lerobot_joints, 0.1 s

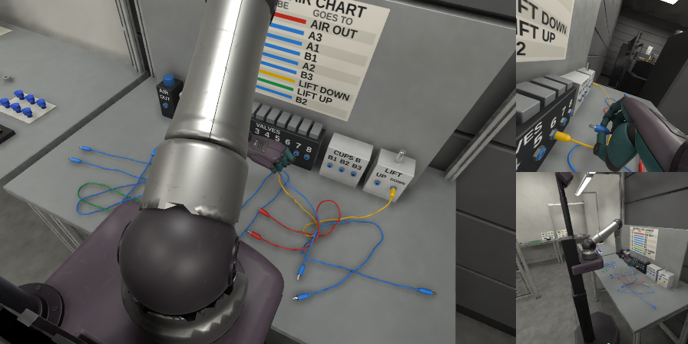R joints -17 69 14 94 101 -77 8, 525 27 965, 36 -35 -86, -9 -93 34, 1, tips 17 34 106, 18 57 108, 7 45 62, -10 43 55, -22 42 50. Torso joints 882. Base. Camera -36 -107 1584, 61 22 -76, 42 -91 7
{"j1.pos": -16.6, "j2.pos": 68.6, "j3.pos": 14.2, "j4.pos": 93.8, "j5.pos": 100.6, "j6.pos": -76.8, "j7.pos": 7.8, "grip.pos": 1, "thumb_x.pos": 17.3, "thumb_y.pos": 34.4, "thumb_z.pos": 105.9, "index_x.pos": 18.5, "index_y.pos": 56.6, "index_z.pos": 107.9, "middle_x.pos": 6.8, "middle_y.pos": 44.9, "middle_z.pos": 62.1, "ring_x.pos": -9.9, "ring_y.pos": 43.0, "ring_z.pos": 55.5, "little_x.pos": -21.9, "little_y.pos": 42.1, "little_z.pos": 50.2, "t1.pos": 881.7, "forward.pos": 0.0, "left.pos": 0.0, "turn_left.pos": 0.0}

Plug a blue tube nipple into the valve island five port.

{"j1.pos": -21.2, "j2.pos": 74.8, "j3.pos": 14.1, "j4.pos": 85.0, "j5.pos": 98.5, "j6.pos": -78.7, "j7.pos": 4.5, "grip.pos": 0, "thumb_x.pos": 18.3, "thumb_y.pos": 40.5, "thumb_z.pos": 102.9, "index_x.pos": 20.4, "index_y.pos": 49.5, "index_z.pos": 104.6, "middle_x.pos": 6.8, "middle_y.pos": 44.9, "middle_z.pos": 62.0, "ring_x.pos": -10.2, "ring_y.pos": 42.8, "ring_z.pos": 55.7, "little_x.pos": -21.5, "little_y.pos": 42.1, "little_z.pos": 50.2, "t1.pos": 881.6, "forward.pos": 0.0, "left.pos": 0.0, "turn_left.pos": 0.0}
